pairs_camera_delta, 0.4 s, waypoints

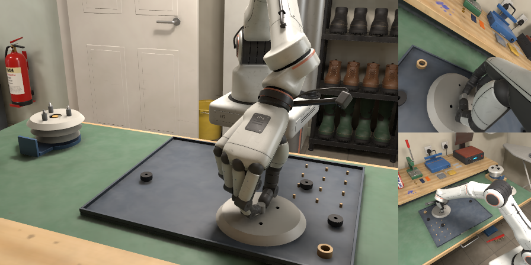R 107 145 765, 0 93 37, -61 29 -74, 1, tips 24 49 154, 26 81 156, 9 62 91, -14 59 81, -31 58 73. Base. Camera 1263, 0 -93 -36

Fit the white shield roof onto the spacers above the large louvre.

position x=-58 y=-40 z=+23 rotation rx=+0.0 ry=+0.2 rz=+0.0 grip=-1 thumb thumb_x=+1 thumb_y=+7 thumb_z=-3 index index_x=+1 index_y=-7 index_z=-3 middle middle_x=+0 middle_y=+1 middle_z=-1 ring ring_x=-1 ring_y=+2 ring_z=-1 little little_x=+0 little_y=+0 little_z=-1 | base forward=+0 left=+0 turn_left=+0.0
